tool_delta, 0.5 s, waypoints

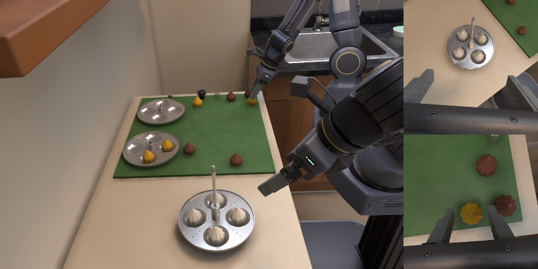R 165 597 1108, -43 90 4, 8 0 100, 49. L 121 375 411, -44 82 37, 65 0 76, 110. Base. Camera 659, -4 58 81, 100 6 0

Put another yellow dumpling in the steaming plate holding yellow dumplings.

R489500524500501500493 L500500500500500500500 B500500500
